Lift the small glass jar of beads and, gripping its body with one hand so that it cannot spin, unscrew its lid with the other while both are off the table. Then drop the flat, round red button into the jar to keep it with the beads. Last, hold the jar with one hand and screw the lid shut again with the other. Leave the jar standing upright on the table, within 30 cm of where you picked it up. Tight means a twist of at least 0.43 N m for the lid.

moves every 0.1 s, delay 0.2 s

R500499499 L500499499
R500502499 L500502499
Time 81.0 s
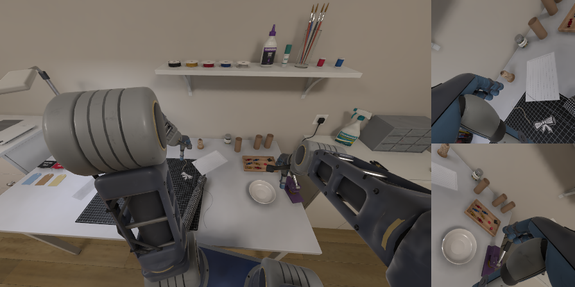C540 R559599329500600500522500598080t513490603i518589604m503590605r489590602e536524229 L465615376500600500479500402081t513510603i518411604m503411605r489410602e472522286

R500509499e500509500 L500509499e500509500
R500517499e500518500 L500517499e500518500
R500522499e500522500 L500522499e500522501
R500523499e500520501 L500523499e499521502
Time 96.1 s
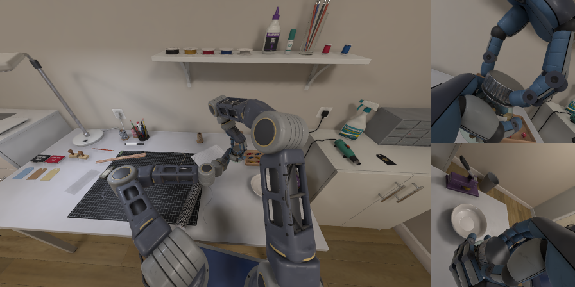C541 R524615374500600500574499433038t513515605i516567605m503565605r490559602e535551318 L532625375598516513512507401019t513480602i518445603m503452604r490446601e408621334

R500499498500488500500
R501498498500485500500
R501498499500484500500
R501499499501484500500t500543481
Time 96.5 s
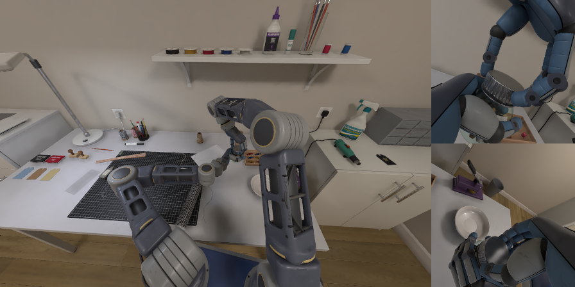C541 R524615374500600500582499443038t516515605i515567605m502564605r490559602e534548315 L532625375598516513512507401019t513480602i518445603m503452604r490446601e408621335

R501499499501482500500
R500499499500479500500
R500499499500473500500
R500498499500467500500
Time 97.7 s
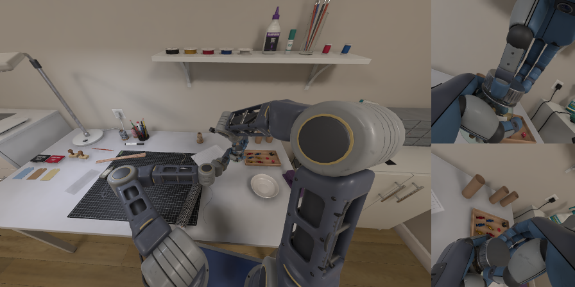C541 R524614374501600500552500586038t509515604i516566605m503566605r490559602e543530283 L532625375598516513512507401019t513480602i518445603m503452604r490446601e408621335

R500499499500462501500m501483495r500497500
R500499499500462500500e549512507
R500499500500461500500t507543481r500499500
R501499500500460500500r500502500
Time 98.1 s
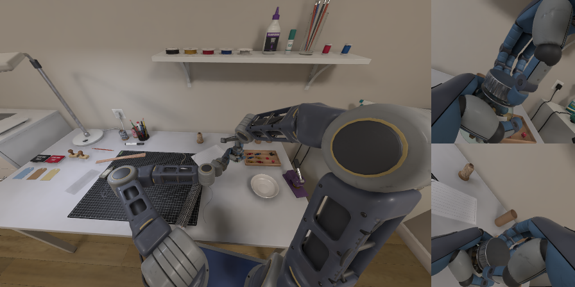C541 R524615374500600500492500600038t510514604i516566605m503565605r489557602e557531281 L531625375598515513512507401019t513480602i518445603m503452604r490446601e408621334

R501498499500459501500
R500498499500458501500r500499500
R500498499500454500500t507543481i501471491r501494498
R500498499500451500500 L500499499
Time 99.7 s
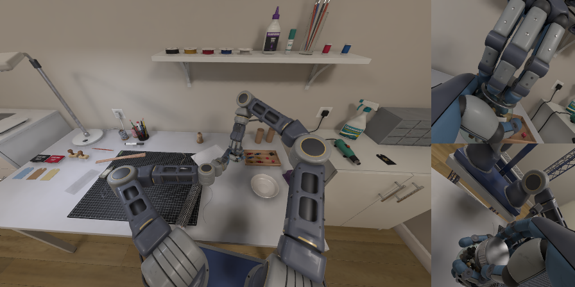C541 R524614374499600499463499407038t512515604i521565605m504565605r490557602e568578330 L531625375598515513512507401019t511480602i518445603m504452603r490446601e408621334

R500491499500500500500e493488496
R500490499e492488496
R500493499e495492497
hold
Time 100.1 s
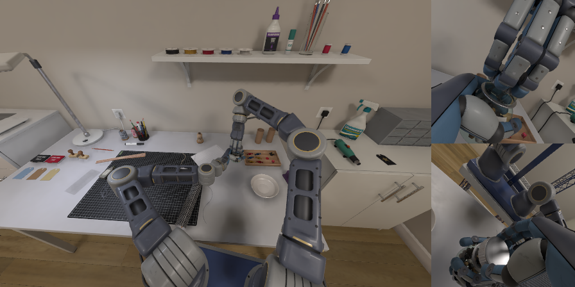C541 R524611374500600499469499405038t514515604i519566605m503565605r489557602e564572328 L531625375598516513512507401019t512480602i518446603m504452603r490446601e408621334

hold
hold
R509495502500506500500
R519492505500511500500 Lt503465487i500509498
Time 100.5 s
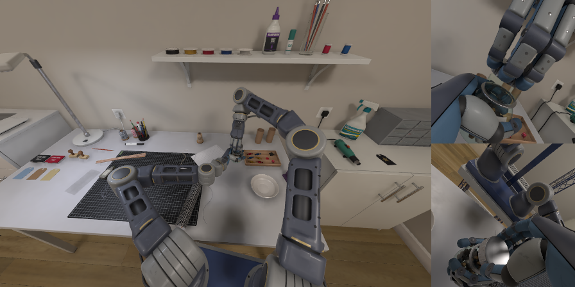C541 R524610374500600500469500405038t514515604i519566605m503565605r489557602e564571328 L531625375598516513512507401019t512480602i518446603m504452603r490446601e408621334

R526495508500515500500
R529500510500517500500
R532503511500518500500
R532506510500517500500
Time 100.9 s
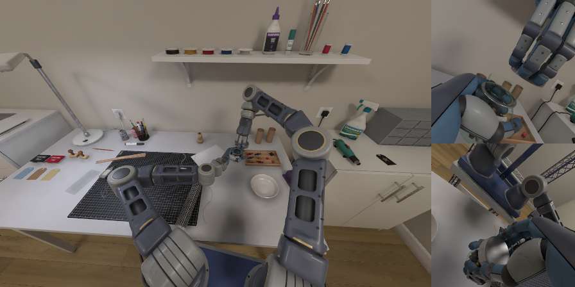C541 R535609378500600499449499414038t514515604i519566605m503565605r489557602e569571326 L531625375598516513512507401019t512480602i518446603m504452603r490446601e408621334

R530510509501517500500
R527514509501518500500
R522519507500518500500
R517522505500517500500
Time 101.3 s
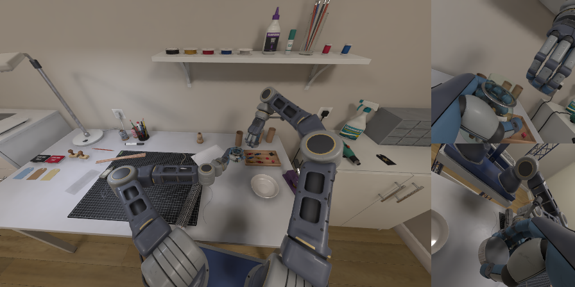C541 R548613382500600500428500431038t514515604i519566605m503565605r489557602e577574323 L531625375598516513512507401019t512480602i518446603m504452603r490446601e408621334

R511523503500517500500
R508524502500518500500
R506526501500518500500
R504527500500517500500
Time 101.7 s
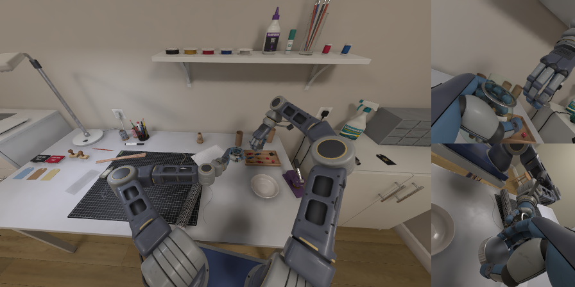C541 R554624384500600500412499453038t514515604i519566605m503565605r489557602e585576320 L531625375598516513512507401019t512480602i518446603m504452603r490446601e408621334

R502529499501517500500t504543481i497470491m501483494r501501500
R501532499501518500500
R500533499500518500500
R500533499500517500500t503543481i501470491r500498499
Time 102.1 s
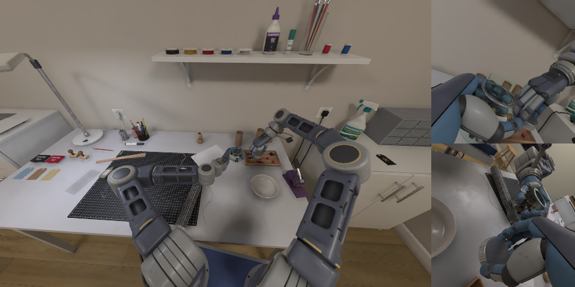C541 R555638385500600500402500478038t515515604i516567605m503565605r490557602e592577315 L531625375598516513512507401019t512480602i518446603m504452603r490446601e408621334

R500532499500517500500
R500531499500517500500
R500529499501514500500t502543481r500498500
R500529499501511500500
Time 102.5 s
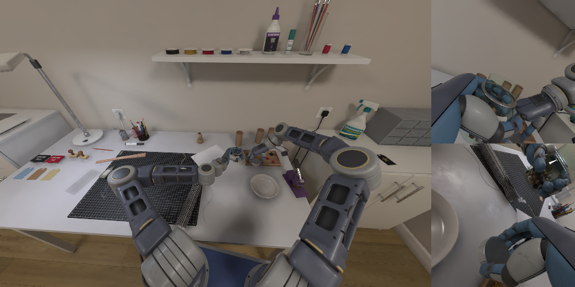C541 R555652385500600499400500504038t515515604i518567605m503565605r490556601e596580312 L531625375598516513512507401019t512480602i518446603m504452603r490446601e408621334

R499529499
R500528499500502500500r500502500
R500521499
R500513499
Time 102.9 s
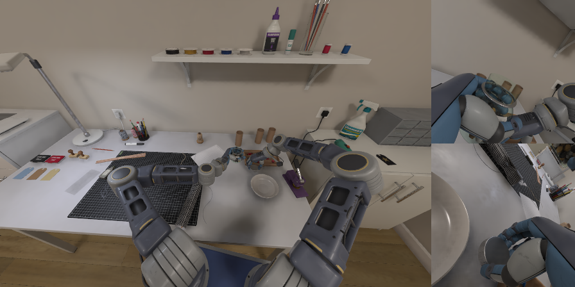C541 R555666385500600500401500515038t513515604i518567605m503565605r490556602e598585312 L531625375598516513512507401019t512480602i518446603m504452603r490446601e408621334

R499509500r500497499 L500499499
R499507500t502534489i499477495m501487497
R500503499t500512498i500492499m501495499r500499500
Rt500499500i500501500m500501500r500503501
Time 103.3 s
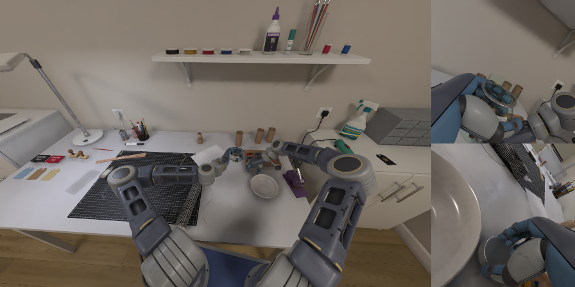C541 R555671385500600500401500515038t513514604i518567605m503565605r489556601e598588314 L531625375598516513512507401019t512480602i518446603m504452603r490446601e408621334

Rt500498500i500503500m500503500r500505501
R500500499t501496499i500505500m500505500r500507500
Rt500486499i500514500m500513500r500513501 Lt503465486i499509498r500508497
Rt500489500i500511500m500511500r500514500
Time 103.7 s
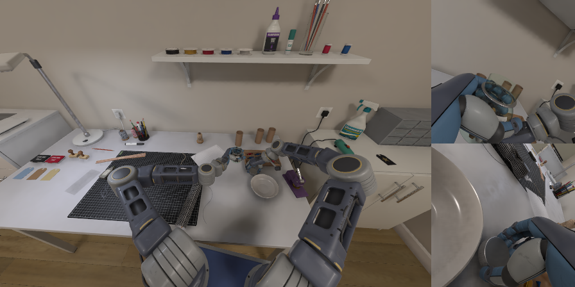C541 R555671385500600500401500515045t513511604i518570606m503568605r489560602e599588313 L531625375598516513512507401019t512480602i518446603m504452603r490446601e408621334

Rt500494500i500503499m500503499r500511500
R500497499t500495500i500501499m500504499r500512499
R500490499m500503500
R500482499t500497500r500506500
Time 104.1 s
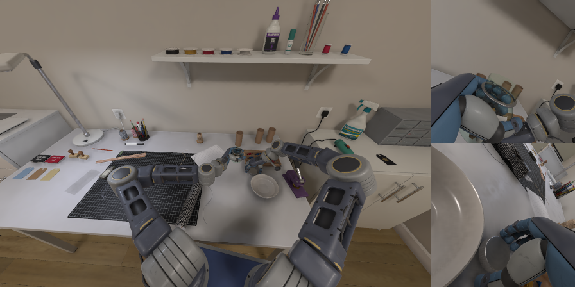C541 R555671385500600500401500515064t513501604i518578605m503577605r489575602e598588313 L531625375598516513512507401019t513480602i517445603m503452603r489446600e408621334

R500479499
R500481500
R500489499
R500495499
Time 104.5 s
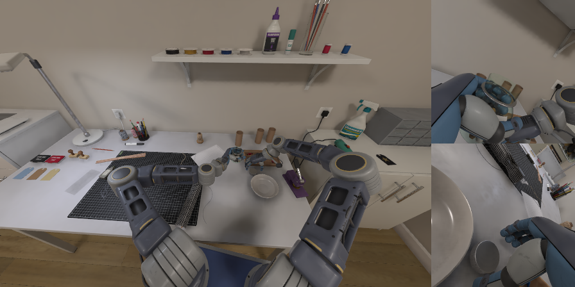C541 R555663385500600500401500515070t513498604i518580605m503581605r489581602e598583312 L531625375598516513512507401019t513480602i517445603m503452603r489446600e408621334

hold
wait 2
Rt500499500i499502500m500495499r500498500
Rt500497500i498504500m500477493r500485498
Rt500494500i496507500m501461475r501461484
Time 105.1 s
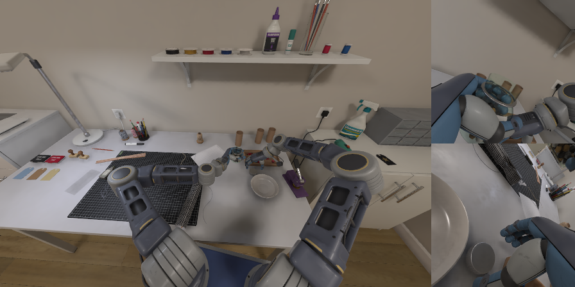C541 R555662385500600500401500515070t513498604i518580605m503580605r489581602e598583312 L531625375598516513512507401019t513480602i517445603m503452603r489446600e408621334

Rt500493499i496506499m502464462r502456463
Ri497504499r502471458 Lt501466487i500510497m501518490r501508497
Rr501490473
Rm500498494
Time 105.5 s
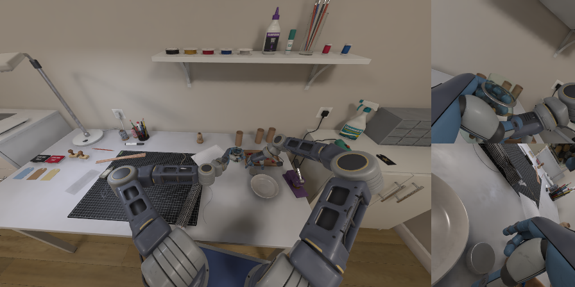C541 R555662385500600500401500515060t513491604i514588604m505539575r491537577e598583312 L531625375598516513512507401019t513480602i517445603m503452603r489446600e408621334

Rm500500496r500500495
hold
hold
R504497503500506500500t500508500i499491499
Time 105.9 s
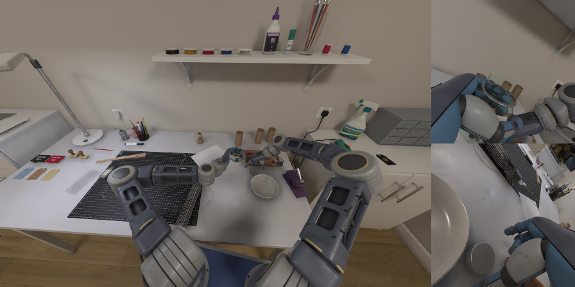C541 R555662385500600500401500515060t513490603i513589604m505536564r491534557e598583312 L531625375598516513512507401018t513480602i517446603m504452603r489446600e408621334

R508496507500512500500t500513497i499483491e503499496
R511495510500515500500t500516489i500484488
R513494511500517500500t500513488i501489489
R513494511500519500500t500511490i501490494
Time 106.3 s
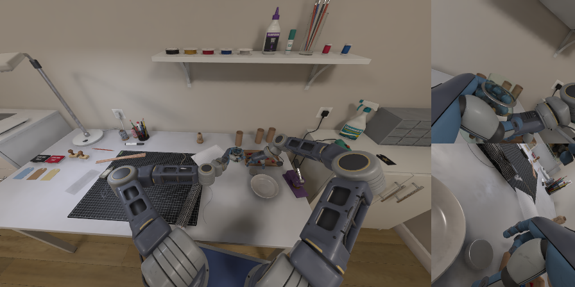C541 R557661387500600500404500526043t513500602i512574600m505537563r491534556e599582310 L531625375598516513512507401018t513480602i517446603m504452603r489446600e408621334

R513495511500519500500t501507497i500501500
R513496511500518500500t500506499i501494498m500500498r500500499 Li500509499r501509496
R513497511501518500500t500504499i500496500m500500499r501500500
R512498511501519500500t500507498i501491497r500500499
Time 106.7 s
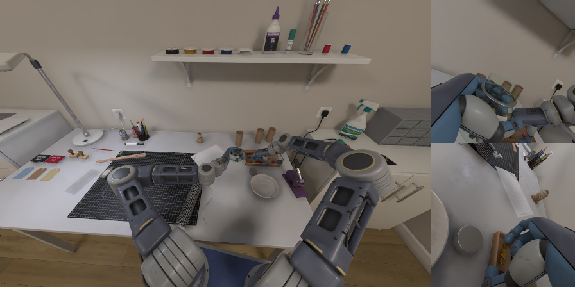C541 R564659392499600499415500552026t513513592i513567592m505537563r491534556e598578309 L531625375598516513512507401019t513480602i517446603m504452603r489446600e408621334

R512499511500519499500t502517494i503484494m500500498r500500498 Lt500465487i500511497r501508497
R512500511500518499500t500500499i500497499m500500501r500500501
R512501511500518500500t501506499i501494499m500500499r500500499
R513501511500518500500t499492503i498509504m500500501r500500501
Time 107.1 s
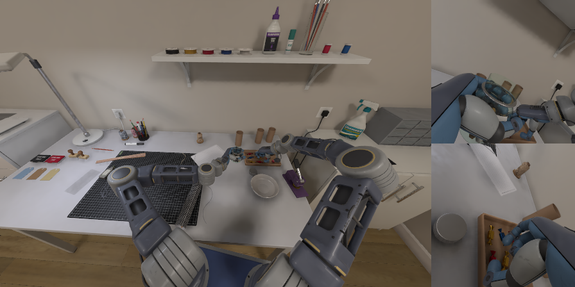C541 R569659397500600500433500574008t514525588i515553588m505537561r491534554e595574309 L531625375598516513512507401019t513480602i518445603m504452603r490446600e408621334

R512502511500519500500m500500501
R512503510501519500500r500500501
R512504510501518500500t500497500
R512505511500518499500
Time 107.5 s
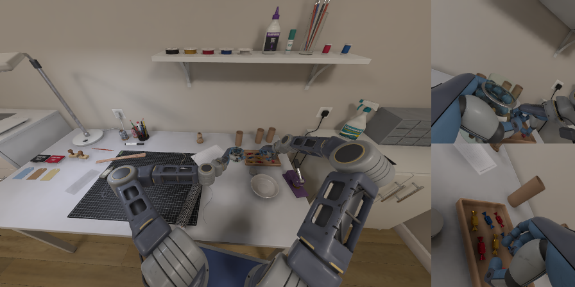C541 R575660402499600500457500590017t513519591i514560592m505537562r492534555e590571311 L531625375598516513512507401019t512480602i518445603m504452603r490446600e408621334

R512505511500518499500
R512505510500518500500
R512506510500518500500
R509505508500514499500
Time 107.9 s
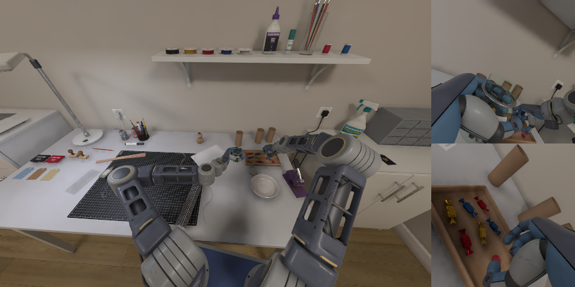C541 R581663407500600500483500599019t513517591i514561592m505537562r492534555e582569317 L531625375598516513512507401019t512480602i518445603m504452603r490446600e408621334

R506503505500510499500
R503501502501505500500
hold
R500499499500500500500
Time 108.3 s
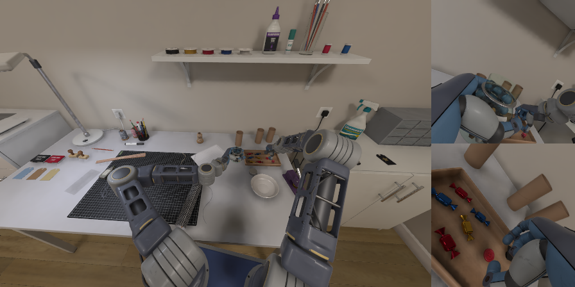C541 R584665411500600500502500600019t513517590i514561592m505537562r492534555e576569321 L531625375598516513512507401019t512480602i518445603m504452603r490446600e408621334

hold
R500500500
R501505501 Lt502465487i499509498
R501511502
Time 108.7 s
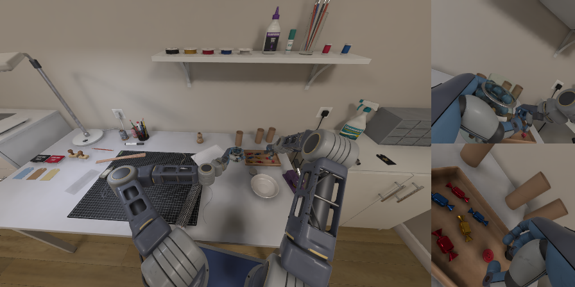C541 R584665411500600500503500600019t513517590i514561592m505537562r492534555e576569321 L531625375598516513512507401019t512480602i518445603m504452603r490446600e408621334

R501512502
R501510501
R500509500
R499509500
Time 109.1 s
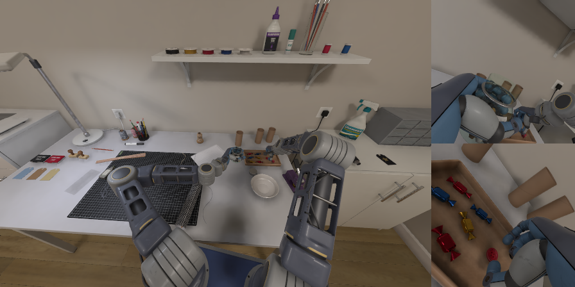C541 R585670412500600500502500600019t513517590i514561592m505537562r492534555e577573323 L531625375598516513512507401019t512480602i517445603m504452603r490446600e408621334

hold
R500500499
hold
hold
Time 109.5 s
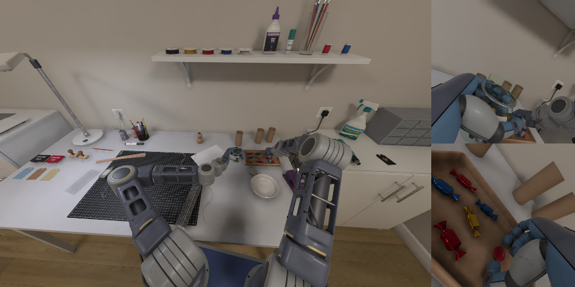C541 R585673412500600500502500600019t513517590i514561592m505537562r492534555e577575324 L531625375598516513512507401019t512480602i517445603m504452603r490446600e408621334

R500499499
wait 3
R500500499
hold
Rt501505500i501495500
hold
Ri501495500
